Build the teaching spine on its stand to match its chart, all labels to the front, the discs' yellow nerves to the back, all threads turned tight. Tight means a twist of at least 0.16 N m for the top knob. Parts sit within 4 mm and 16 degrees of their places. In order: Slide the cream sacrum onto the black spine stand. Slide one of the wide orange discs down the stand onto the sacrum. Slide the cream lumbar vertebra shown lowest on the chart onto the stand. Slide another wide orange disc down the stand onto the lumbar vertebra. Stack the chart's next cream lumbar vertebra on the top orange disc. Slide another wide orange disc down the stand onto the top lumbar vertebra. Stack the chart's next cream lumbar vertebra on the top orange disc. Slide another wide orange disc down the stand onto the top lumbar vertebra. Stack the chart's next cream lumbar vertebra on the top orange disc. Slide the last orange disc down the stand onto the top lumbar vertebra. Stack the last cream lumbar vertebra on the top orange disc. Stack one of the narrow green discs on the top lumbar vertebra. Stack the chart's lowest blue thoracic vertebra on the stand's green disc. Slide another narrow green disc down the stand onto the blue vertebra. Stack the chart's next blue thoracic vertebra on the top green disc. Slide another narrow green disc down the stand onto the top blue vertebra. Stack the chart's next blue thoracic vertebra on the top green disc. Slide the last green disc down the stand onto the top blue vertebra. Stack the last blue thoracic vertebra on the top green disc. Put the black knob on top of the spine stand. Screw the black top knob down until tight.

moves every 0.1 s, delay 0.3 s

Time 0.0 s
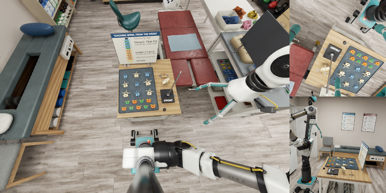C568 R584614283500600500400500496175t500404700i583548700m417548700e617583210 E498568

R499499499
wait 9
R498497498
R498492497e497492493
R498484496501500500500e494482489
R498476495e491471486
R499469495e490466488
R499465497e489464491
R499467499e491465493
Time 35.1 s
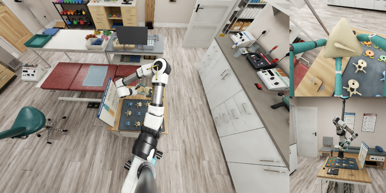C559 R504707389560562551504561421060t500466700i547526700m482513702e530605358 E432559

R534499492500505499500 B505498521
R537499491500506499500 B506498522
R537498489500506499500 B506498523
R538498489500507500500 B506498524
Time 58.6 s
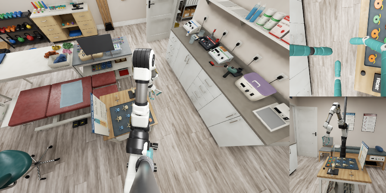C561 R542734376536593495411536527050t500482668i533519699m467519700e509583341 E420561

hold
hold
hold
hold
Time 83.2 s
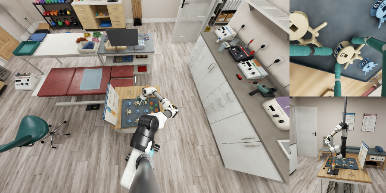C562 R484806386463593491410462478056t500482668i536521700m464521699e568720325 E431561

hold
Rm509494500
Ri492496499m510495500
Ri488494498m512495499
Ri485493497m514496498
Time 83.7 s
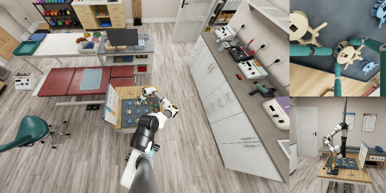C562 R484806386463593491410462478046t500482668i530517700m469517700e568720325 E431561

Ri484495497m516496497
Ri483497497m517497497
Ri482500497m518499497
hold
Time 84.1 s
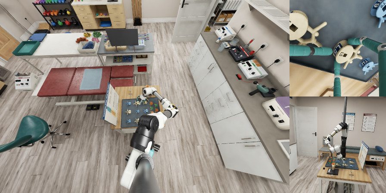C562 R484806386463593491410462478044t500482668i530514700m470515700e568720325 E431561

hold
R500490499
R500479499
R501461501e507489505
R503448503500501500500
R508438506
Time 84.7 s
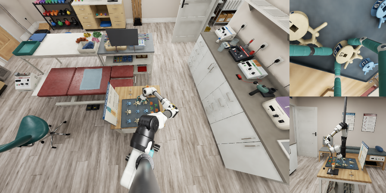C562 R484806386463593491410462478044t500482668i529515700m470516701e568720325 E431561

R512434509500502500500
R516432512500502500500
R518431514499503500500
R519431515499503500500
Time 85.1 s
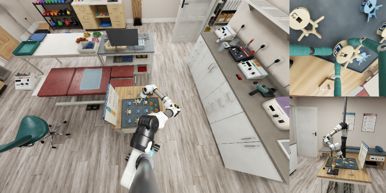C562 R485792387463593492410462479044t500482668i529515700m470517701e572715326 E431561

R519431516
R519431515500502500500
R520431515500503500500
R520431515500503500500
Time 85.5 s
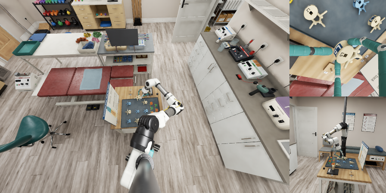C562 R491770391463593493409462482044t500482668i529515700m470517701e577707329 E431561

R519431516500503499500
R519431516500503499500
R519432516
R519432515500503500500
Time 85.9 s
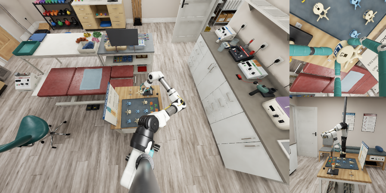C562 R498748397463593494409462485044t500482668i529515700m470517701e579699332 E431561

R519431515500503500500
R519432517500503500500
R519434521500503500500
R519442532500503500500
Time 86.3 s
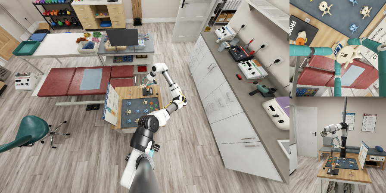C562 R504726403463593495408463487044t500482668i529515700m470517701e579691337 E431561

R520453543500503499500
R518469552500503499500
R515482555
R511493548500502500500e473479528
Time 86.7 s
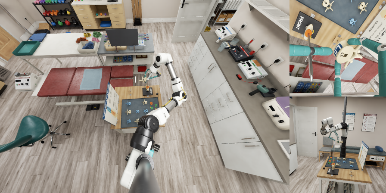C562 R511705410462593497408462491044t500482668i529515700m470517701e577683345 E431561

R508497538e473488524
R504499523
hold
R500499502
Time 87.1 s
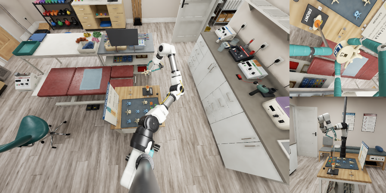C562 R516697427462593496408462493044t500482668i529515700m470517701e569673354 E431561

R500499499501501499500
R500499498
hold
hold
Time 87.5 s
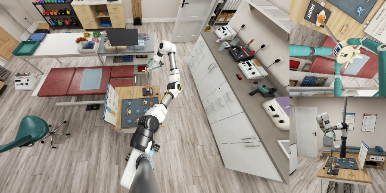C562 R517697433462592497408462494044t500482668i529515700m470517701e565672357 E431561

R499500498
R499502498
R499504498501501501500
R498505498501502501500
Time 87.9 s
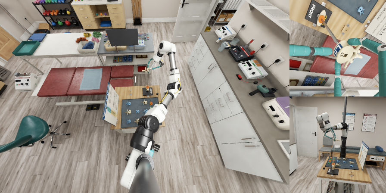C562 R517697433463593498407463495044t500482668i529515700m470517701e565672357 E431561

R498506497
R498506498500502501500
R499506498
R499506498
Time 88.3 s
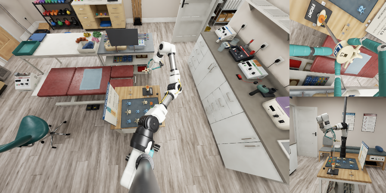C562 R517699433462593499408462495044t500482668i529515700m470517701e566673356 E431561

R499506498500500501500
R499505498
hold
hold
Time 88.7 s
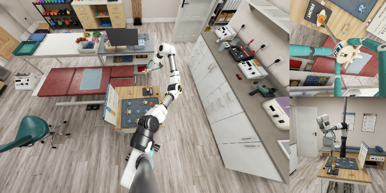C562 R517702433462592499408462497044t500482668i529515700m470517701e566675355 E431561

hold
hold
R500505498
R500512498
R500518498
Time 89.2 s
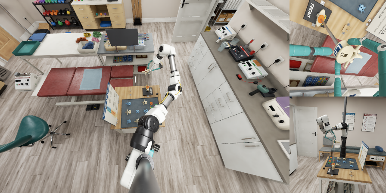C562 R517703433461592499408461497044t500482668i529515700m470517701e567676355 E431561

R499522498
R499528499
R499536499
R499547499
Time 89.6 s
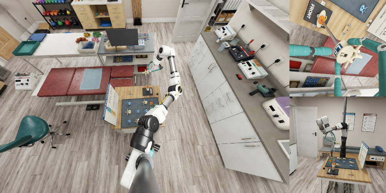C562 R517707432461592499408461497044t500482668i529515700m470517701e567677354 E431561

R499557498
R499564498
R499568498
R500569498
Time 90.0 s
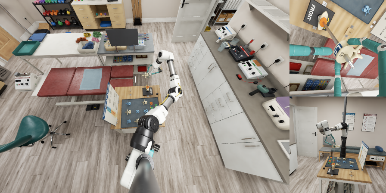C562 R517720433461592499408461497044t500482668i529515700m470517701e569681352 E431561

R499570498
R500570498
R499568498
R499562498
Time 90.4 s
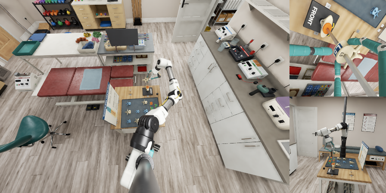C562 R517742433461592499408461497044t500482668i529515700m470517701e570689348 E431561

R499554498e485521501
R500542498
R499530498
R499517499
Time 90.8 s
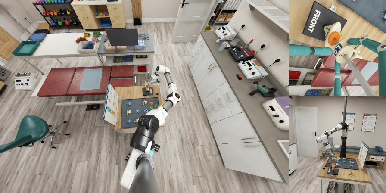C562 R517764433461592498408461497044t500482668i529515700m470517701e568696346 E431561

hold
hold
hold
Ri509505500m493504500
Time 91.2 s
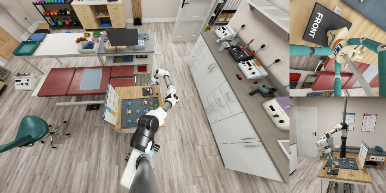C562 R517774433461592499408461497044t500482668i529515700m470517701e565701345 E431561

Ri511506500m489506500
Ri512507500m488507500
Rm494504500
Ri500501499m501500499
Ri496499499m504498499
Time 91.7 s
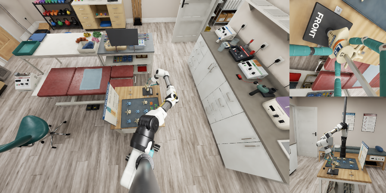C562 R517774433461592499408461497052t500482668i535519700m466520701e565701345 E431561

hold
hold
hold
R508497499
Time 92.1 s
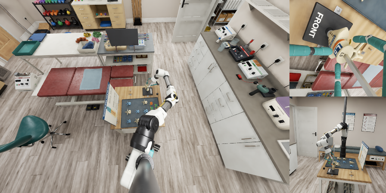C562 R517774433461592499408461497059t500482668i539522700m462522700e565701345 E431561

R517496498
R529494496
R536494490
R535496476
R528499461
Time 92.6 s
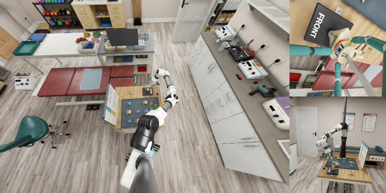C562 R519774433461592499408461496057t500482668i537521700m463521700e566700345 E431561

R519502447e528514456
R511506439e527517450
R505514436e522519449
R500522437e517519451
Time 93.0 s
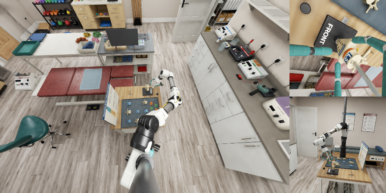C562 R530773427461592499408461497057t500482668i537521700m463521700e573700338 E431561

R496530441499499499500e511519455
R493536446
R491539450
R491538455
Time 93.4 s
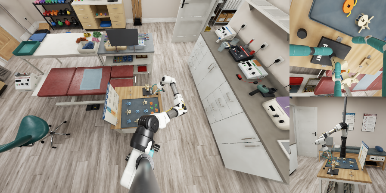C562 R533777408461592500408461496057t500482668i537521700m463521700e582706320 E431561

R491532463
R493525471500500499500
R495515482
R497508490
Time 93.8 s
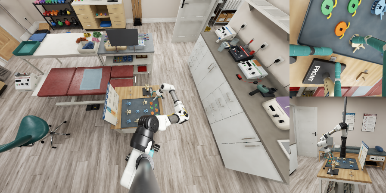C562 R531789392462592499408462496057t500482668i537521700m463521700e584712307 E431561

hold
hold
hold
hold
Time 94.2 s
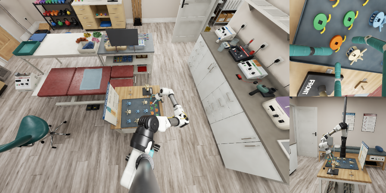C562 R529796385463593499407463496057t500482668i537521700m463521700e584714301 E431561

hold
hold
R498499500
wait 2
R500507501500499500500
R502514502
R502521502
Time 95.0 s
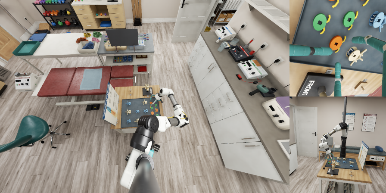C562 R529797385463593499407463496057t500482668i537521700m463521700e584714301 E431561

R501523501
R500522500
R500518499
R499512499
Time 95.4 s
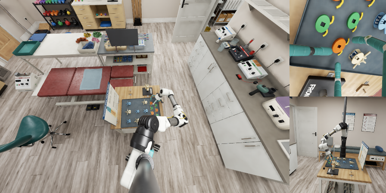C562 R530801385462593498407462495057t500482668i537521700m463521700e583715302 E431561

R499505499
hold
hold
hold
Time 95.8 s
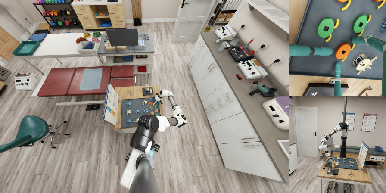C562 R530807385462593498407462495057t500482668i537521700m463521700e581718302 E431561

Ri495498500m505497500
hold
Ri495497500m505497500
Ri496497500m505497500
Ri496497500m505497500
Ri496498500m505497500
